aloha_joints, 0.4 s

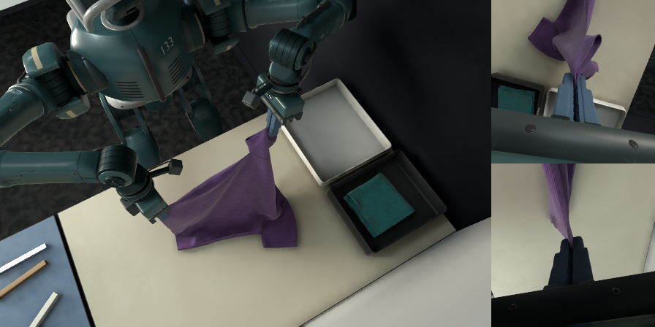R joints 125 37 -108 106 -71 78 -36, 456 -122 1026, 21 7 -98, 96 18 22, 3. L joints 113 52 -80 108 111 -96 -29, 421 180 1095, 17 -22 -96, -99 -1 -17, 3. Torso joints 317. Base. Camera 747 -44 1807, -36 17 -92, 47 88 -2
[1.968, 0.906, -1.388, 1.880, 1.936, -1.671, -0.508, 0.02, 2.184, 0.642, -1.888, 1.851, -1.245, 1.356, -0.626, 0.02, 0.317, 0.000, 0.000, 0.000]

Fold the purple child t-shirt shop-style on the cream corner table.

[1.946, 1.009, -1.366, 1.972, 1.956, -1.650, -0.519, 0.00, 2.189, 0.589, -1.890, 1.845, -1.249, 1.352, -0.603, 0.00, 0.318, 0.000, 0.000, 0.000]
